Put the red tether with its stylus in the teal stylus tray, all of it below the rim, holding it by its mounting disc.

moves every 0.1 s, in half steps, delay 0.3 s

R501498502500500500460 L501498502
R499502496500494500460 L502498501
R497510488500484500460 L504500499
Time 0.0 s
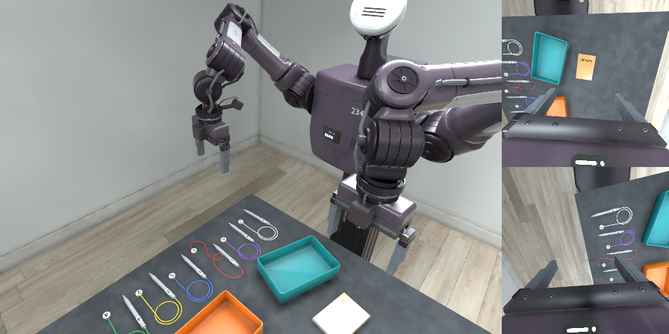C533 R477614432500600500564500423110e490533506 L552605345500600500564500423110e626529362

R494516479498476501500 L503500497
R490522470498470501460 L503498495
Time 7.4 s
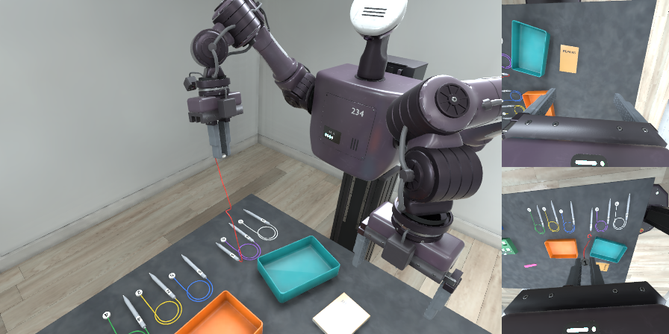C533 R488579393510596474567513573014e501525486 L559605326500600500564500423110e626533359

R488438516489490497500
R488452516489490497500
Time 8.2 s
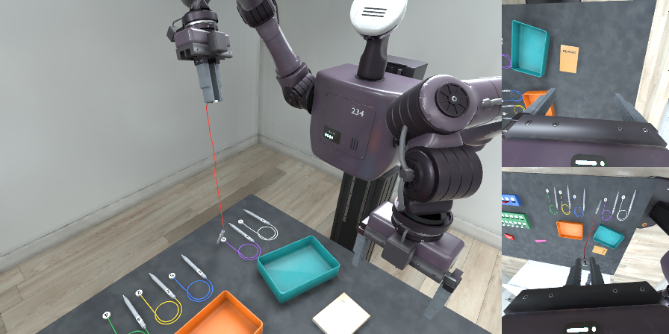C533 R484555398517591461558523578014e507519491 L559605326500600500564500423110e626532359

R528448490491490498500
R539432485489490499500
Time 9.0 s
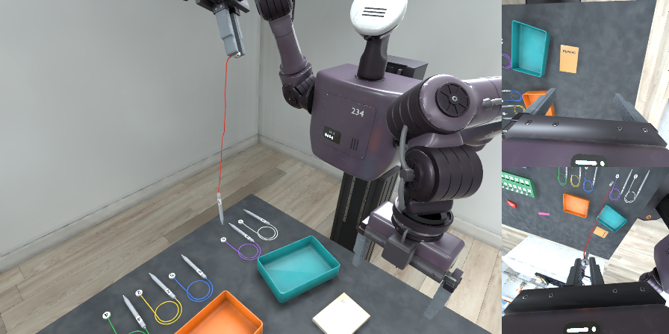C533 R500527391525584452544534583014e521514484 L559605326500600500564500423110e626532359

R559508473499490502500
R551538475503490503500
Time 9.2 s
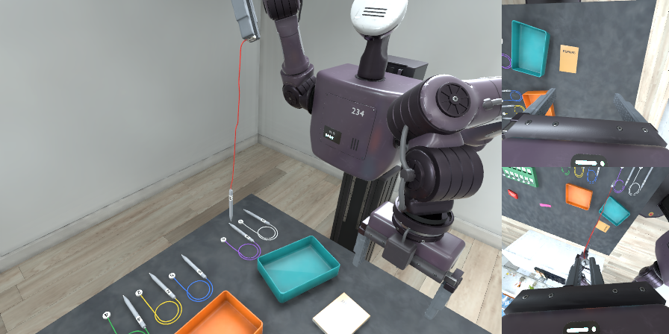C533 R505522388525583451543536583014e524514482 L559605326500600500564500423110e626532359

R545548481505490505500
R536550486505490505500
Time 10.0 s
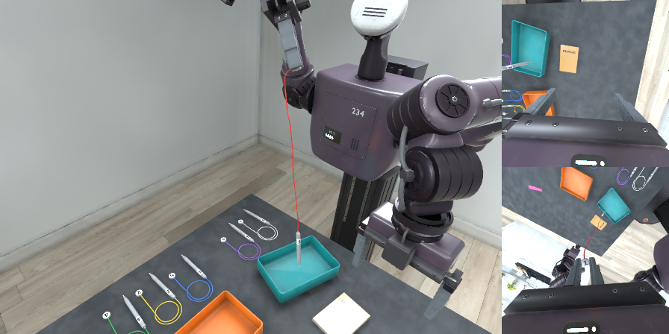C533 R522534379527587458529535589014e525515477 L559605326500600500564500423110e626532359

hold
hold
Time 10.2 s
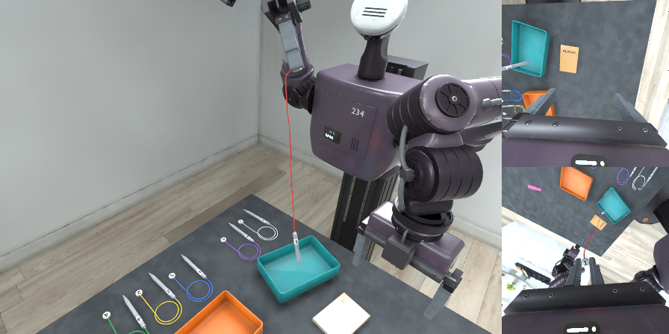C533 R522534379527587458529535589014e525515477 L559605326500600500564500423110e626532359

hold
hold
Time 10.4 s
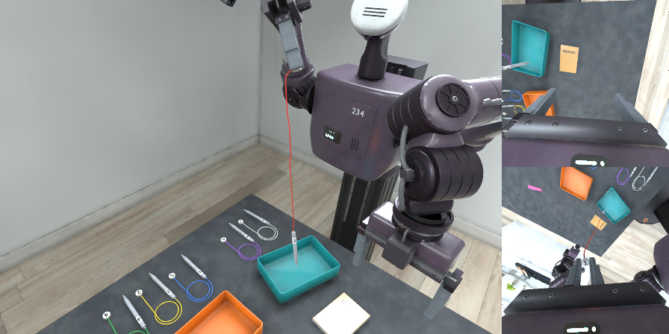C533 R522534379527587458529535589014e525515477 L559605326500600500564500423110e626532359

hold
hold
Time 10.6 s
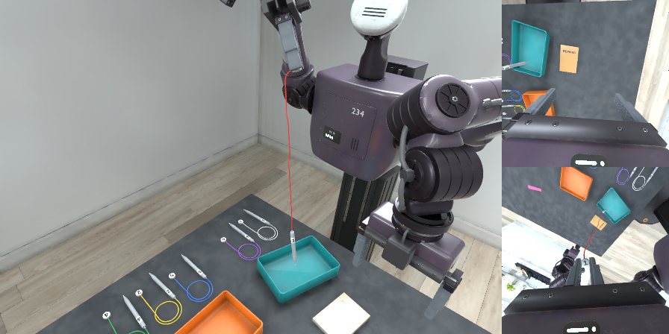C533 R522534379527587458529535589014e525515477 L559605326500600500564500423110e626532359

hold
hold
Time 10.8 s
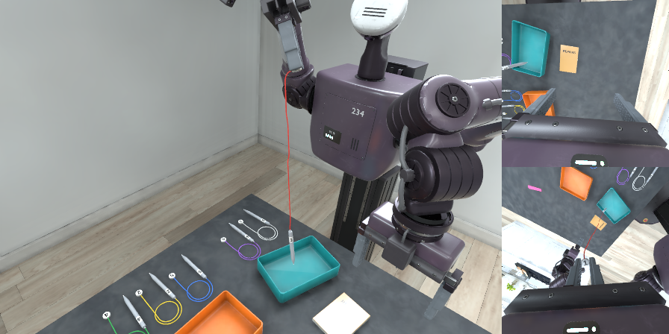C533 R522534379527587458529535589014e525515477 L559605326500600500564500423110e626532359

hold
hold
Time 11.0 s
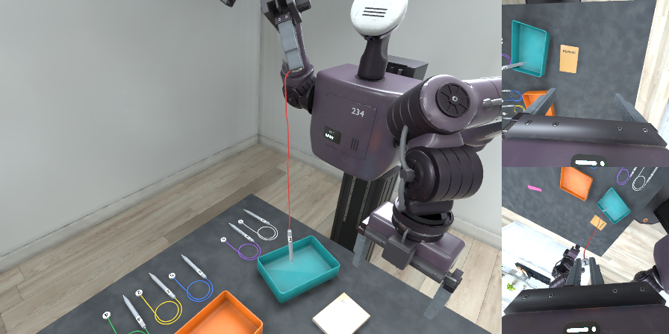C533 R522534379527587458529535589014e525515477 L559605326500600500564500423110e626532359

hold
hold
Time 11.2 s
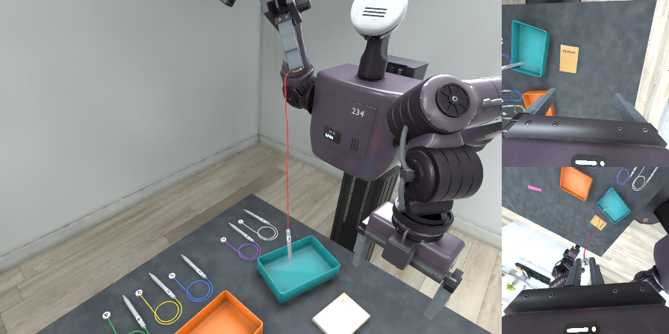C533 R522534379527587458529535589014e525515477 L559605326500600500564500423110e626532359

hold
hold
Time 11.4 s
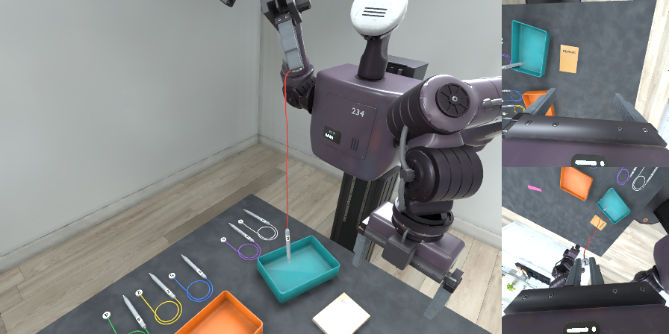C533 R522534379527587458529535589014e525515477 L559605326500600500564500423110e626532359

hold
hold
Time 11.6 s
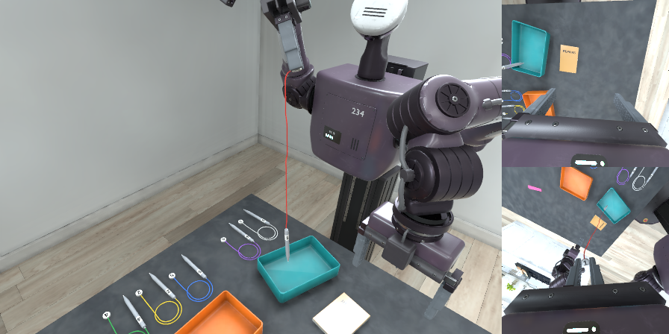C533 R522534379527587458529535589014e525515477 L559605326500600500564500423110e626532359

hold
hold
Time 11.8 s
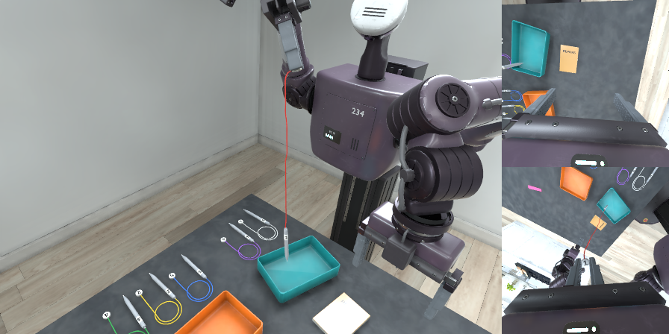C533 R522534379527587458529535589014e525515477 L559605326500600500564500423110e626532359

hold
hold
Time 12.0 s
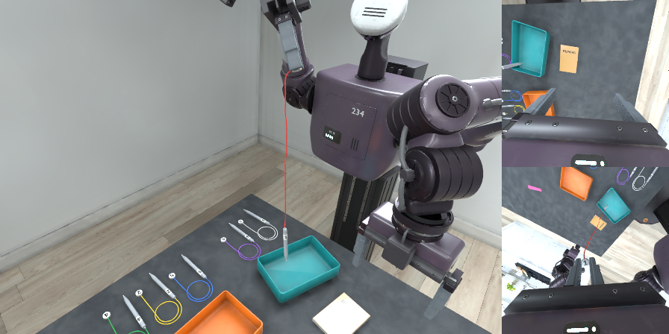C533 R522534379527587458529535589014e525515477 L559605326500600500564500423110e626532359

hold
hold
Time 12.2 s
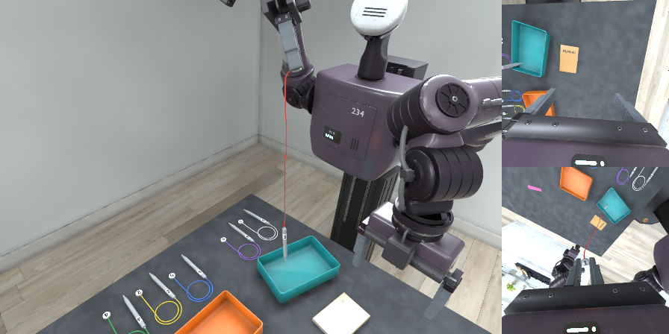C533 R522534379527587458529535589014e525515477 L559605326500600500564500423110e626532359

hold
hold
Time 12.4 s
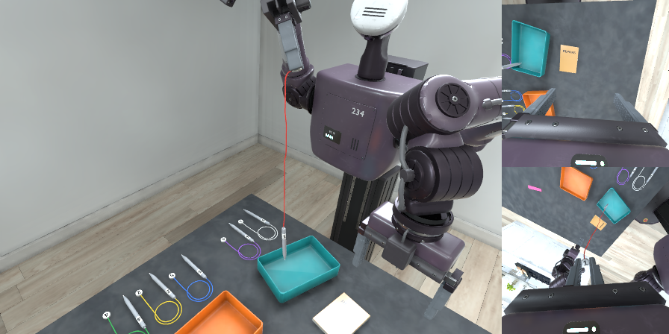C533 R522534379527587458529535589014e525515477 L559605326500600500564500423110e626532359

hold
hold
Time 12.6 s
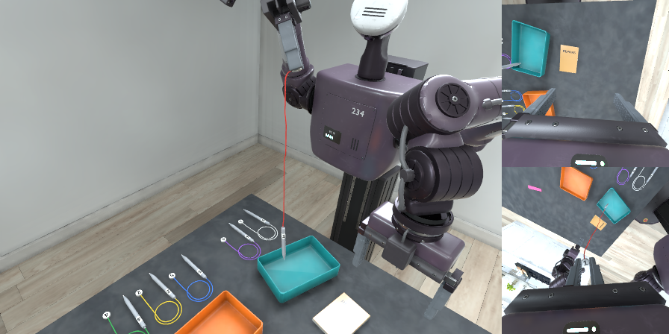C533 R522534379527587458529535589014e525515477 L559605326500600500564500423110e626532359

hold
hold
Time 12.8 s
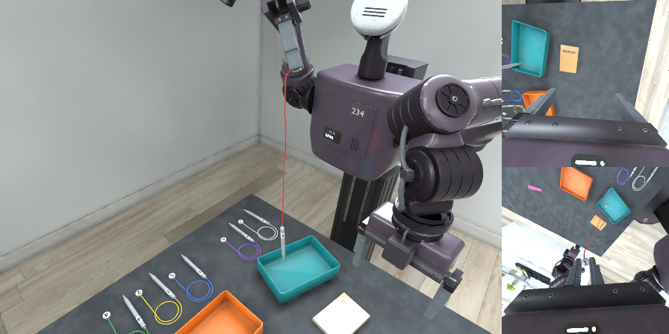C533 R522534379527587458529535589014e525515477 L559605326500600500564500423110e626532359

hold
hold
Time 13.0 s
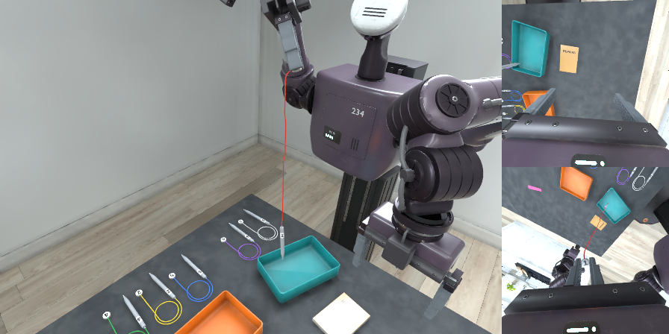C533 R522534379527587458529535589014e525515477 L559605326500600500564500423110e626532359

hold
hold
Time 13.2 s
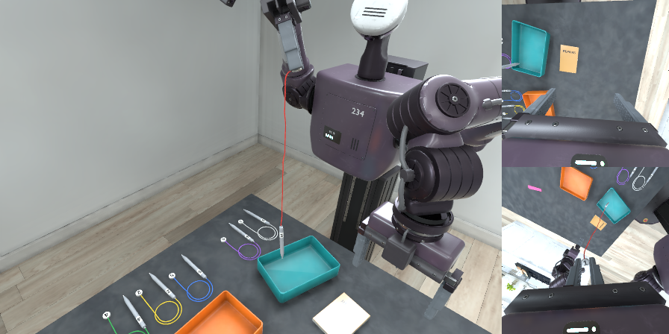C533 R522534379527587458529535589014e525515477 L559605326500600500564500423110e626532359

hold
hold
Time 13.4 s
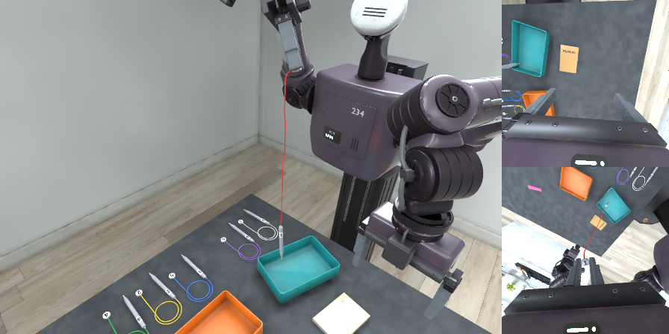C533 R522534379527587458529535589014e525515477 L559605326500600500564500423110e626532359

hold
hold
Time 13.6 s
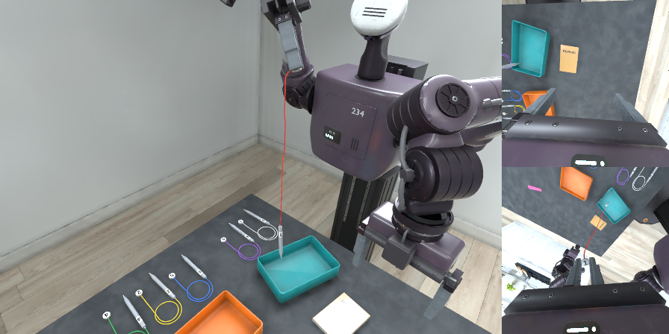C533 R522534379527587458529535589014e525515477 L559605326500600500564500423110e626532359

hold
hold
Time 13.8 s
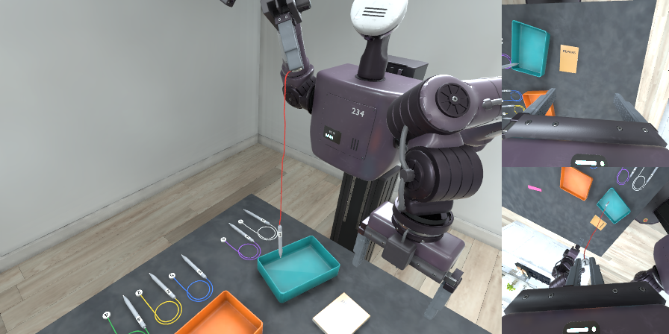C533 R522534379527587458529535589014e525515477 L559605326500600500564500423110e626532359

hold
hold
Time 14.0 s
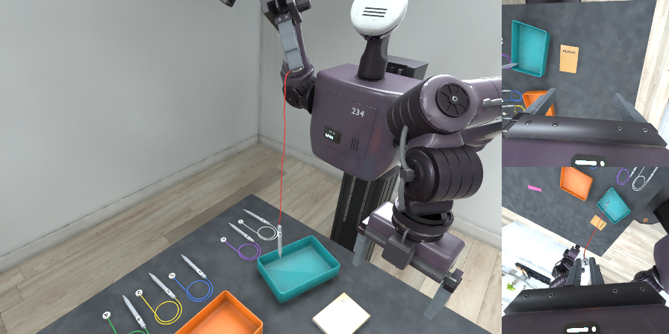C533 R522534379527587458529535589014e525515477 L559605326500600500564500423110e626532359

hold
R499534496502496501500
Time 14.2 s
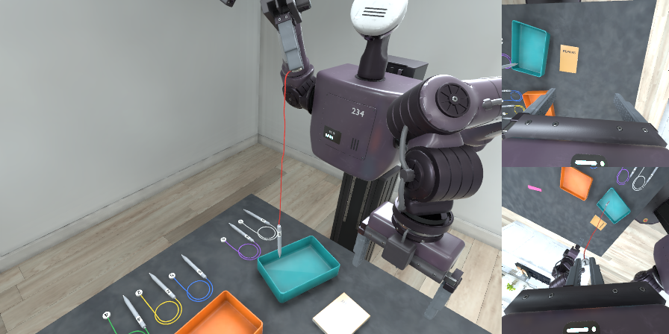C533 R522534379527587458529535589014e525515477 L559605326500600500564500423110e626532359

R498568492505494503500
R510568506505492505500
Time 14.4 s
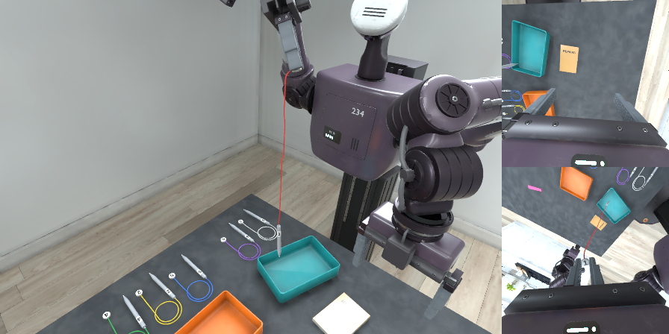C533 R522534379527587458529535589014e525515477 L559605326500600500564500423110e626532359

R530548527507492504500
R558526552508492506500
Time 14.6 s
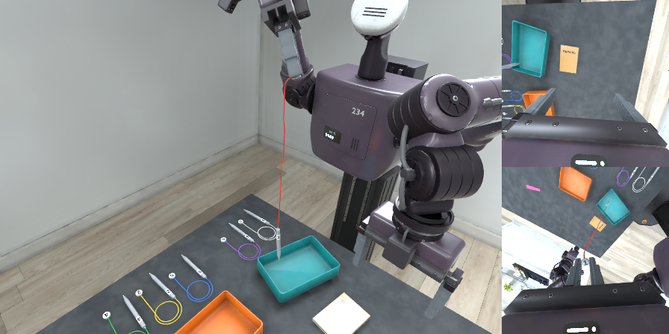C533 R522539378527587460527534590014e523516476 L559605326500600500564500423110e626532359

R575514568508490506500e496488545
R570514566508490506500e501490541
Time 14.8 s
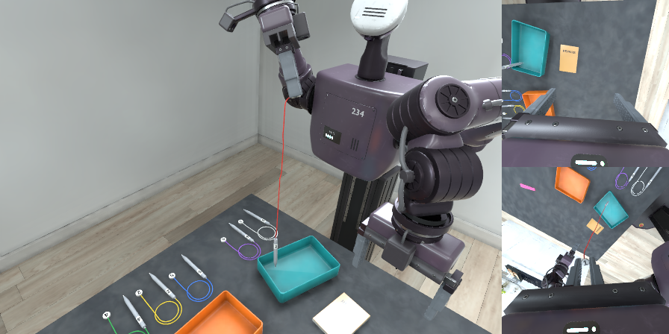C533 R524548379526589463523531592014e517517478 L558605325500600500564500423110e626532359

R551524550508490506500
R514540521505490505500
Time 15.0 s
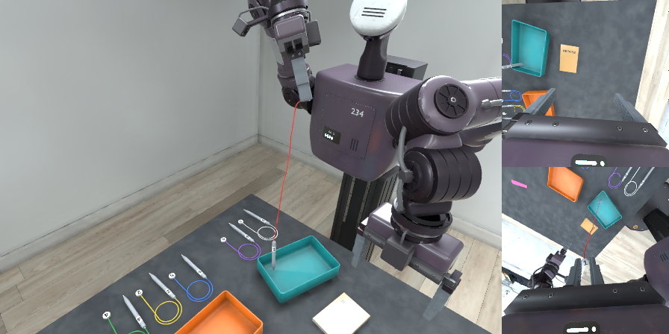C533 R533549386525591467519529594014e516516484 L559605326500600500564500423110e626532359

R481554497504490505500
R455564481504492505500
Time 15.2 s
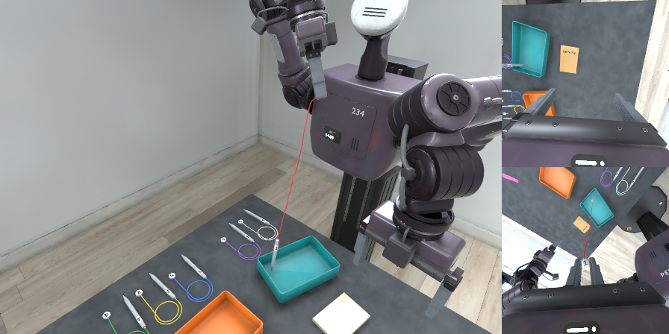C533 R538551391524592469516528595014e516516486 L559605326500600500564500423110e626533359

R444568472501494504500
R448570469499494504500
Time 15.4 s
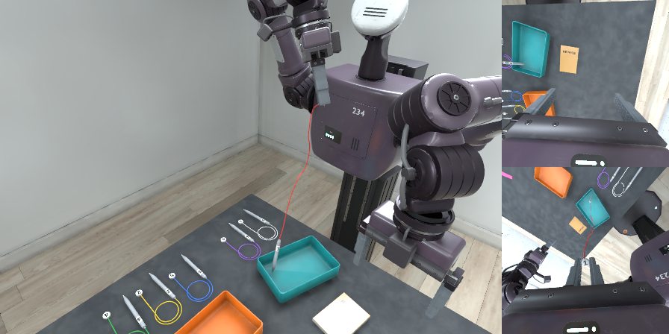C533 R538556392523593472511526596014e514516487 L559605326500600500564500424110e626533359

R457570466500494506500
R478570456500494506500
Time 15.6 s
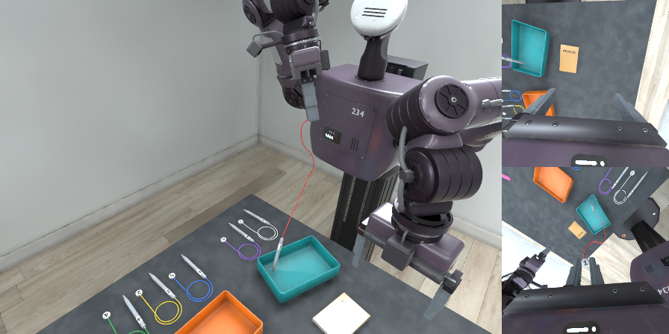C533 R531565388522594474507525597014e510520484 L558605326500600500564500423110e626533359

R498568447497494505500
R519566441497494505500
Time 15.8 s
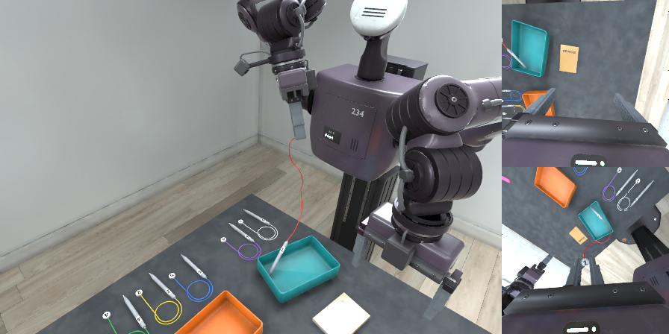C533 R526573384521594475505525597014e508522480 L559605326500600500564500423110e626533359

R533566439497494505500
R528572444499494504500
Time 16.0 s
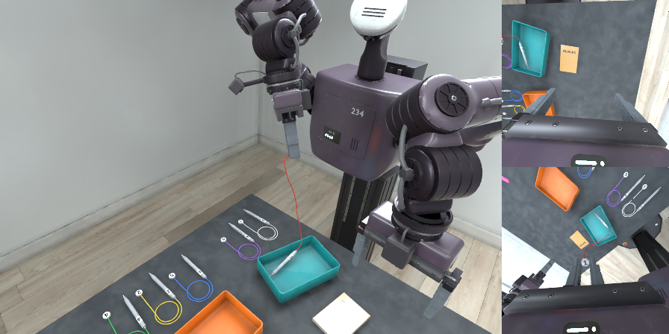C533 R525579380520595475502525597014e507523477 L559605326500600500564500423110e626533359

R511578458499494504500
R486580479499496504500
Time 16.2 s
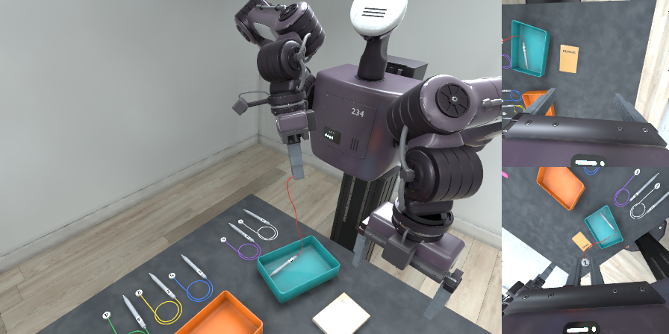C533 R529589371519595475499526597014e508528467 L559605326500600500564500423110e626533359

R464580498499496504500
R445572513
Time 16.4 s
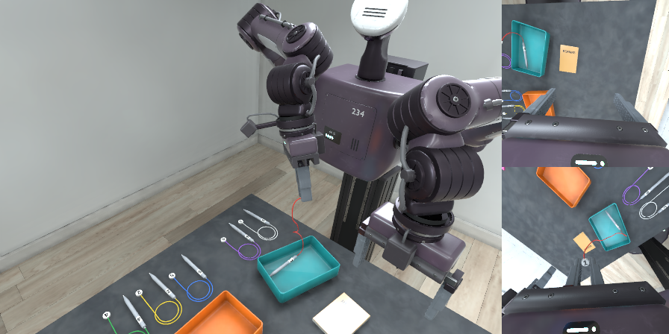C533 R530598365518595476496525597014e509532461 L559605326500600500564500423110e626533359

R436562524501498504500
R436560532501496504500
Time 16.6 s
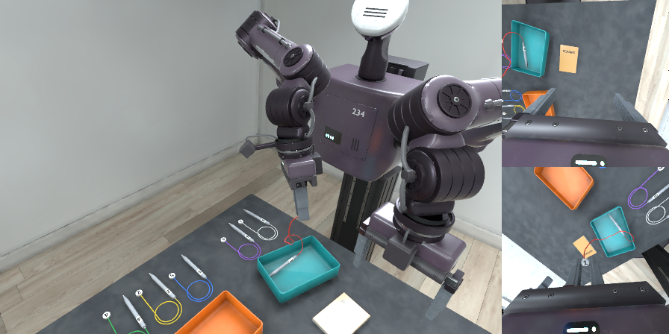C533 R527607364516596476494525597014e506535459 L559605326500600500564500423110e626532359

R445564534501496504500
R462572519504498505500e484524494
